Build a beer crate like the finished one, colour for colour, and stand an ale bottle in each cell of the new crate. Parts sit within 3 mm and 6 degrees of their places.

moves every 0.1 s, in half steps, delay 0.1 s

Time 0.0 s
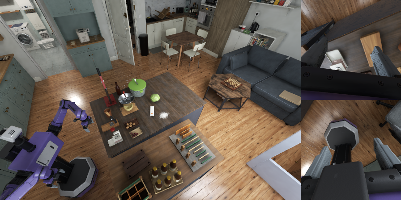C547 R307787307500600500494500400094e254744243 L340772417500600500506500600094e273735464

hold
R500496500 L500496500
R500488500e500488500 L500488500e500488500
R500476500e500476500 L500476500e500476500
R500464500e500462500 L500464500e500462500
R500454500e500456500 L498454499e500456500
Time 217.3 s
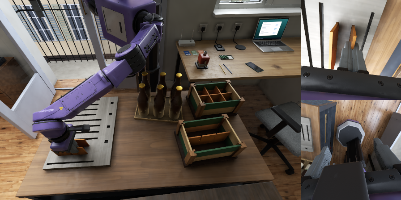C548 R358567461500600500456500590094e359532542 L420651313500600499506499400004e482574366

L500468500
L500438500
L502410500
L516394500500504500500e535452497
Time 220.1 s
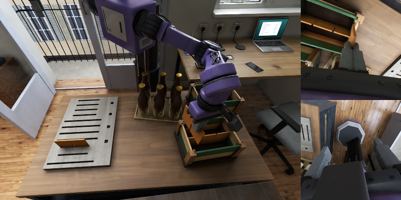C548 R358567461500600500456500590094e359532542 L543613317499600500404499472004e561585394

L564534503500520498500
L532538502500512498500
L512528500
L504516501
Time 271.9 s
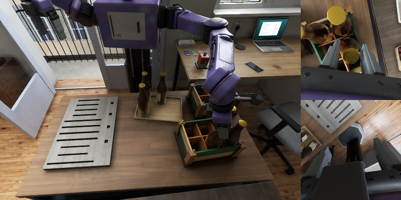C548 R402567397500600500409500542094e352531461 L566617317535593488465501406044e566566405

hold
hold
L500476502
L500452502
L495418505e496474501
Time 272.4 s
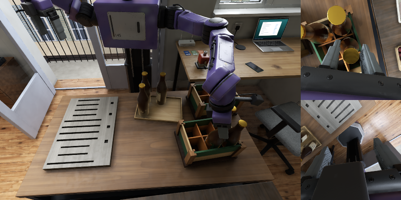C548 R402567397500600500409500542094e352531461 L566616317535593488465501406044e566566405

L488400516500498500510
L470406546500494500500
L453430576500488498500
L442468601502486498500
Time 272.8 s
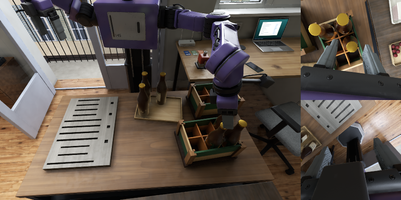C548 R402567397500600500409500542094e352531461 L563599320535593488466501406054e567560407

L435496608502484500500
L432516612502484500500e543486540
L432524612502484500500
L432526612502484500500
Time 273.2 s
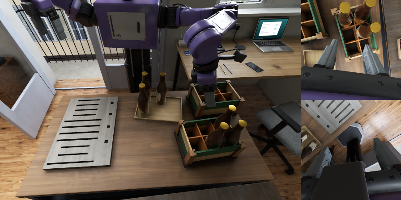C548 R402567397500600500409500542094e352531461 L552596340537592491475501403054e576554415

L432524612502484500500
L430524612502484502500
L430524612502484502500e504480515
L432526612502482500500e499480510
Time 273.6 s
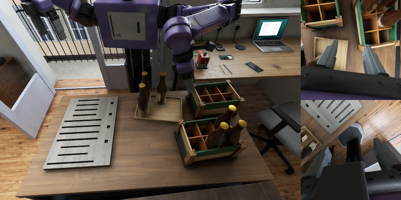C548 R402567397500600500409500542094e352531461 L539600360538592494484500401054e580550421

L432526612502484500500e491476505
L432524612502484500500e486470502
L433522608502484502500e480470497
L445520591502486500500e479476493
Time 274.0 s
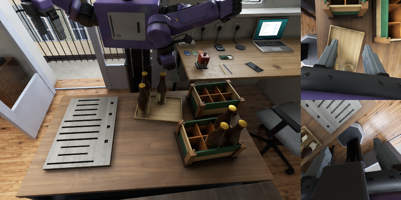C548 R402567397500600500409500542094e352531461 L526605380538592497494500400054e579546422

L458516569502490500500
L477510539
hold
hold
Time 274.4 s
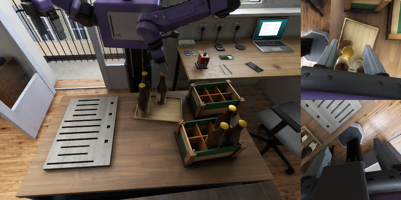C548 R402567397500600500409500542094e352531461 L518607394539592500500499400054e575542421

hold
hold
hold
hold
hold
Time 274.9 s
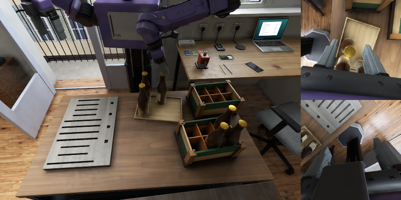C548 R402567397500600500409500542094e352531461 L518607395538592500501500400054e575542421

L500502498
hold
hold
hold
L500522502500496502500
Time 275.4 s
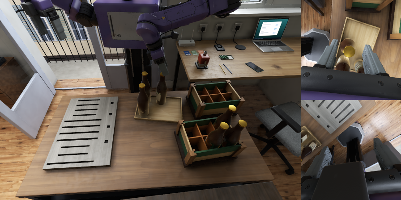C548 R402567397500600500409500542094e352531461 L518608394538592501501500400054e575542421

L500546502500494502500
L500562502500492502500
L498558500500494500500
L498540500500496500500
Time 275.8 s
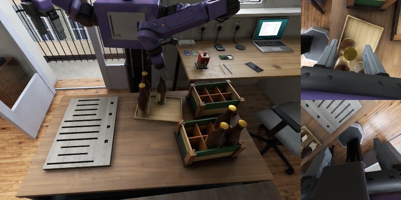C548 R402567397500600500409500542094e352531461 L518616394537593502505500400054e575545419

Le501516492
L500504500
hold
hold
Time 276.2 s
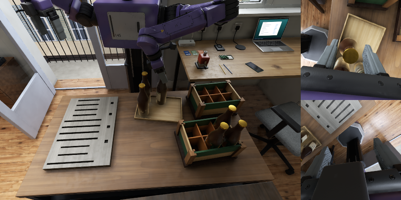C548 R402567397500600500409500542094e352531461 L518620394537593502506500400054e575548417

L500500500500500500460
L500500500500500500460
L500500500500500500463
hold
